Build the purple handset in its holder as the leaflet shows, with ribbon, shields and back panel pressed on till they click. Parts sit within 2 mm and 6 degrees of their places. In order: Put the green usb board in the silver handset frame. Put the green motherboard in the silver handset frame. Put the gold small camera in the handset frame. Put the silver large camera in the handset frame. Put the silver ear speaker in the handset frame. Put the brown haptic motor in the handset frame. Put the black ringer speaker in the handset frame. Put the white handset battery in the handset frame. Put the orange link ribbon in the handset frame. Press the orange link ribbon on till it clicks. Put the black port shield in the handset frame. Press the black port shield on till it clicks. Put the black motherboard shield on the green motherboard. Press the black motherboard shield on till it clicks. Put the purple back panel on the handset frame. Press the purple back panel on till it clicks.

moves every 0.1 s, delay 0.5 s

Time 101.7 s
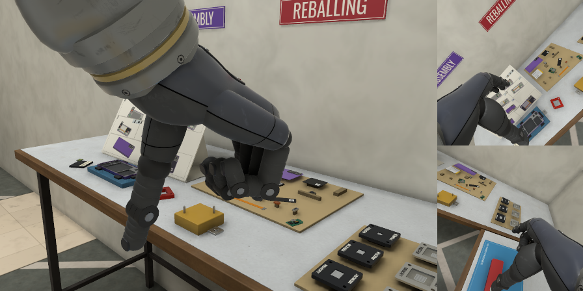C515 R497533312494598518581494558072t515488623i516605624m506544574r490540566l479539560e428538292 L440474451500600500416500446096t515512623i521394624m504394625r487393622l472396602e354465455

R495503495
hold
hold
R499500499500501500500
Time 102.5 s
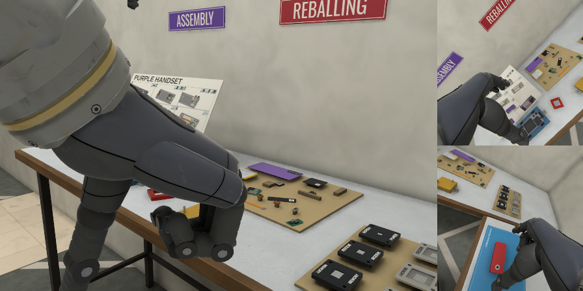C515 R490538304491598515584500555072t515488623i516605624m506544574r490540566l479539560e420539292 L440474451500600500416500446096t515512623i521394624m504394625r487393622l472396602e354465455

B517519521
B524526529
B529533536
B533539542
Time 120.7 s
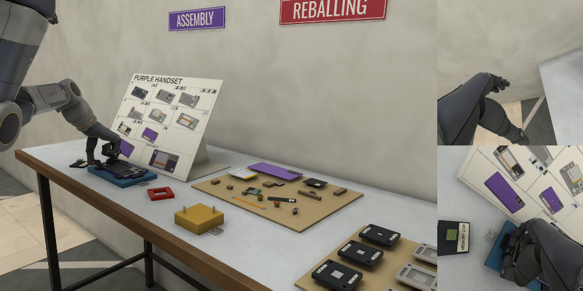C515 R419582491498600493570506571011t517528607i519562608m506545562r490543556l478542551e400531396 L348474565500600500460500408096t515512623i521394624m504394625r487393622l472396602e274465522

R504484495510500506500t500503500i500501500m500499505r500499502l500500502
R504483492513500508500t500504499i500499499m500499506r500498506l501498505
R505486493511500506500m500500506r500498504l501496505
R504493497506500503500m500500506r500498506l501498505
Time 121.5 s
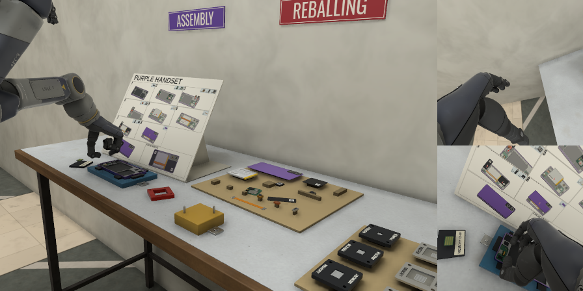C515 R420574490489599509569501572012t517528607i517566608m506544567r490542559l478541554e395527389 L348474565500600500460500408096t515512623i521394624m504394625r487393622l472396602e274465522

hold
hold
R500499499
hold
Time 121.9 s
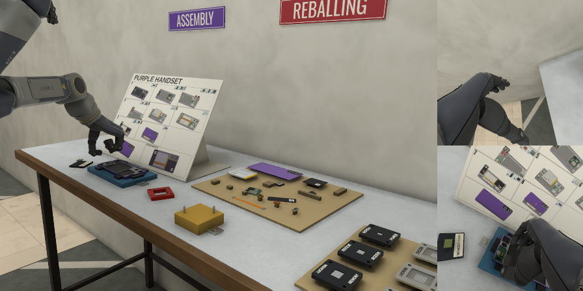C515 R420573490487598512569500572010t517529607i517565608m506543574r490540565l478539559e394525387 L348474566500600500460500408096t515512623i521394624m504394625r487393622l472396602e274465522

hold
hold
R512492494500505500500t499492500i499508499
R526486488500510500500t498488501i499511500
R537489484500515500500
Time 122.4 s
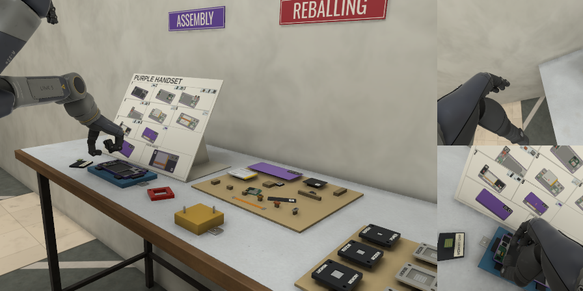C515 R420573490487598512569500572010t517529606i517565608m506544574r490540566l478539559e394525387 L348474565500600500460500408096t515512623i521394624m504394625r487393622l472396602e274465522

R543495482500518500500t499495500i499505500
R546499481500519500500
R547500482500518500500t501500499
R547500482500518499500
R547500481500519499500
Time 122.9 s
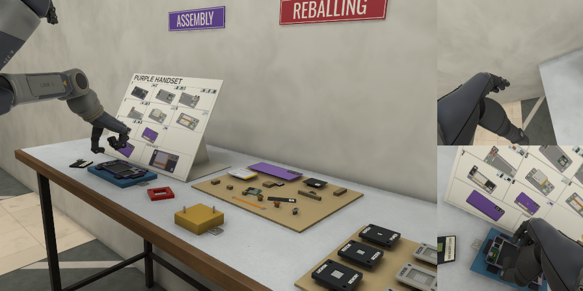C515 R426570488488598513575500567020t516523607i517571608m506544574r490540566l478539559e393524387 L348474565500600500460500408096t515512623i521394624m504394625r487393622l472396602e274465522

R546500481500519500500
R546500481500518500500
R546500481500518500500
R546500482500519500500
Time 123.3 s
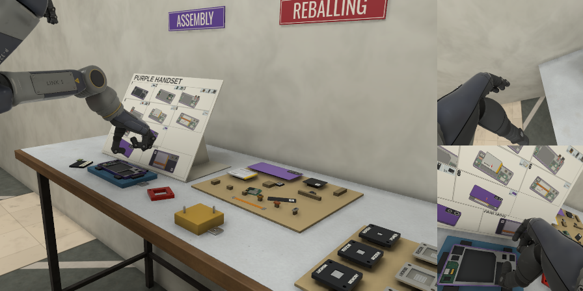C515 R445569480492598516590501544027t516518607i516576608m506544574r490540566l478539559e389525391 L348474565500600500460500408096t515512623i521394624m504394625r487393622l472396602e274465522

R546500482499519499500
R546500482499518499500
R546500481500518500500
R546499481500519500500
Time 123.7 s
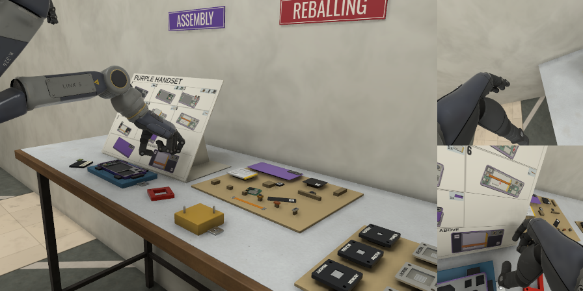C515 R466569473497598517599500517027t516518606i516576608m506544574r490540566l478539559e391529399 L348474565500600500460500408096t515512623i521394624m504394625r487393622l472396602e274465522

R546499482500519500500
R546501482500518500500
R545504482500518499500
R542508483500518499500
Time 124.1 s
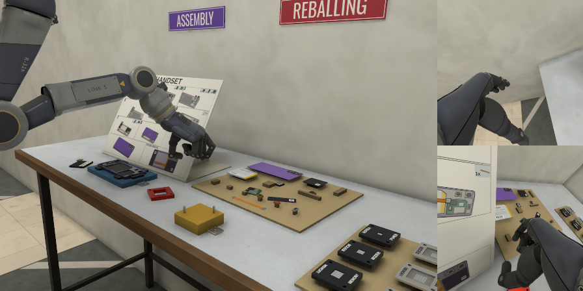C515 R486569465502599517599500489027t516518606i516576608m506544574r490540566l478539559e399535409 L348474565500600500460500408096t515512623i521394624m504394625r487393622l472396602e274465522

R533514487500515500500
R523518491500512500500
R511514495500507499500
R503508498
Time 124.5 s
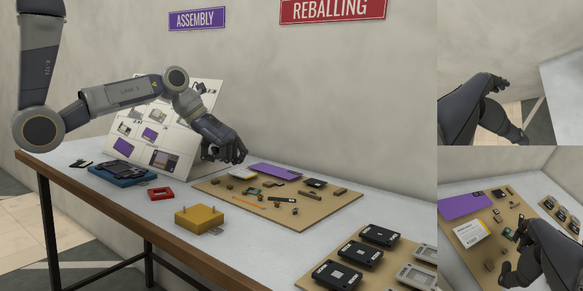C515 R507569457506598516592501461027t516518606i516576608m506544574r490540566l478539559e413538419 L348474565500600500460500408096t515512623i521394624m504394625r487393622l472396602e274465521

hold
hold
hold
hold
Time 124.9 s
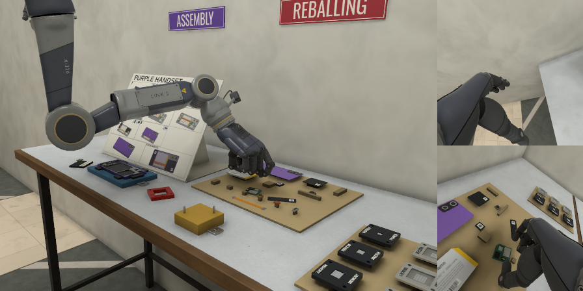C515 R521574452509599515582501443027t516518606i516576608m506544574r490540566l478539559e425538425 L349474565500600500460500408096t515512623i521394624m504394625r487393622l472396602e274465521

hold
hold
hold
R499500500
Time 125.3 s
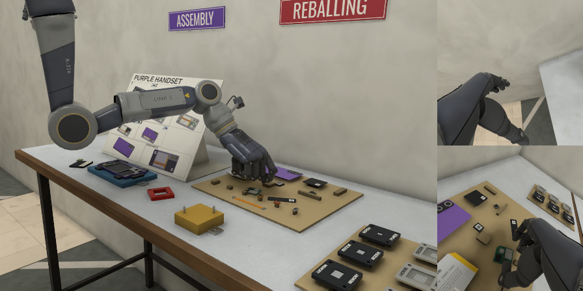C515 R523577451511598514580500439027t516518606i516576608m506544574r490540566l478539559e426538425 L348474565500600500460500408096t515512623i521394624m504394625r487393622l472396602e274465521

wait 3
R500508499500501500500
R501515499
R500516499500501500500
R500513499500501500500
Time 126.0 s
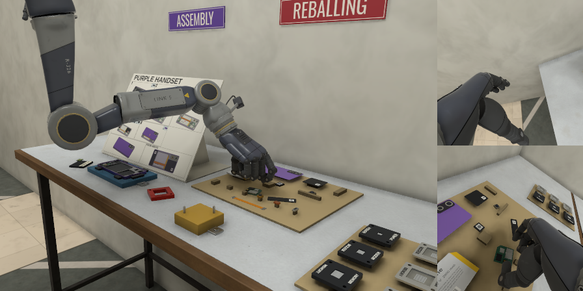C515 R523577451511598514580500440027t516518606i516576608m506544574r490540566l478539559e425538425 L348474565500600500460500408096t515512623i521394624m504394625r487393622l472396602e274465521

R500509499
R500504499
hold
hold
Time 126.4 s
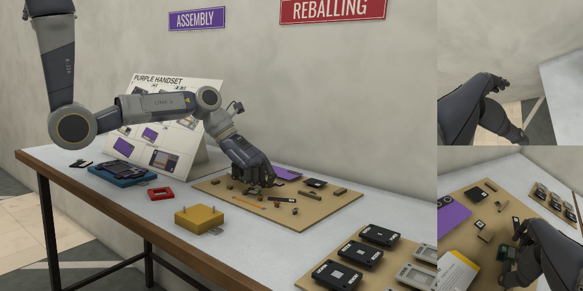C515 R523582451511598514579500439027t516518606i516576608m506544574r490540566l478539559e425538425 L348474565500600500460500408096t515512623i521394624m504394625r487393622l472396602e274465521

Rt500504500i500496500
Rt500505500i500495500
Ri501495500
Ri501495500
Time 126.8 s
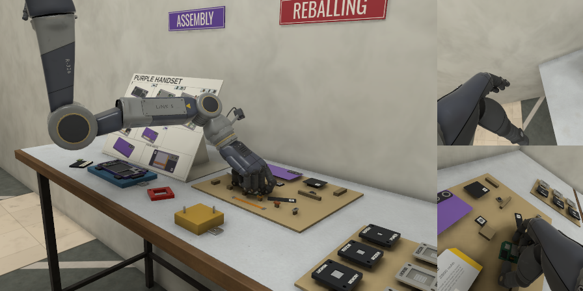C515 R523585451511598514579500438027t516518606i516576608m506544574r490540566l478539559e425538425 L349474565500600500460500408096t515512623i521394624m504394625r487393622l472396602e274465521

Ri501495500
Rt500498500i500498499
Rt500502499i500497498m500500498r500500498l501500499
Rt500505498i500495497m500500497r500500497l501500497
Rm500500497
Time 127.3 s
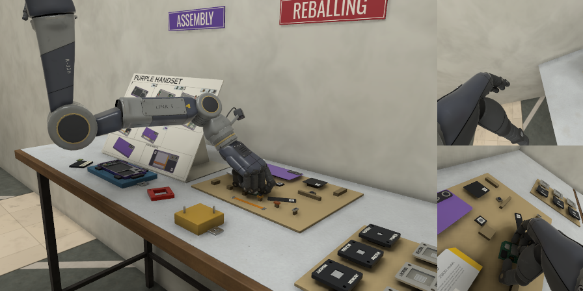C515 R523585451511598514579500438021t516522606i517571608m506544574r490540566l478539559e425538425 L349474565500600500460500408096t515512623i521394624m504394625r487393622l472396602e274465521

R500499499t500506498i501493498m500500497r500500497
R500497499t500506498m500500497r500500497l501501498
R500495499m500500497l501501498
R500493499m500500497r500500497l500501498
R500490499
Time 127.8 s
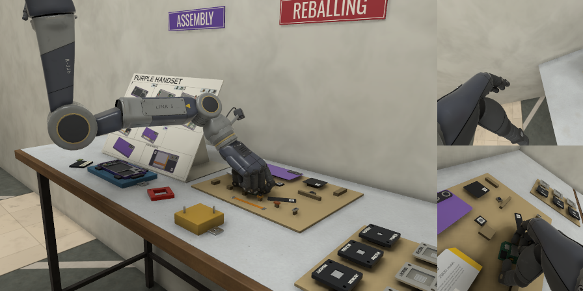C515 R523585451511598514579500438021t517521607i517570607m506544572r490540564l479539558e425538425 L348474565500600500460500408096t515512623i521394624m504394625r487393622l472396602e274465521

R500489500m500500497r500501497l500500498
R500489500
R500490499m500500497l500501498
R500493499
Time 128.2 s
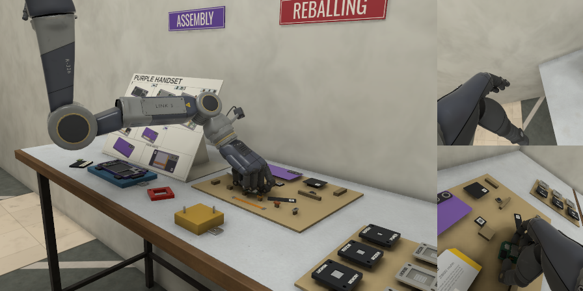C515 R523584451511598514579500438020t517522607i517571608m506544569r490540561l479540555e425538425 L349474565500600500460500408096t515512623i521394624m504394625r487393622l472396602e274465521

Ri501492497m500501498r499501499
R500500499
hold
Rr500501499l500501499
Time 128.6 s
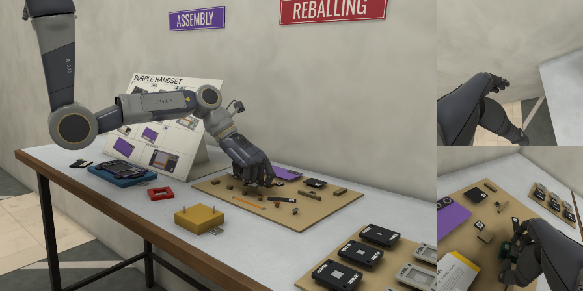C515 R523580451511598514579500438020t517522607i517571608m506544565r490541558l479540553e426538425 L348474565500600500460500408096t515512623i521394624m504394625r487393622l472396602e274465521

hold
R500500501499500501500
R502502504497500503500
R503503504496500503500
R502504502
R500507500
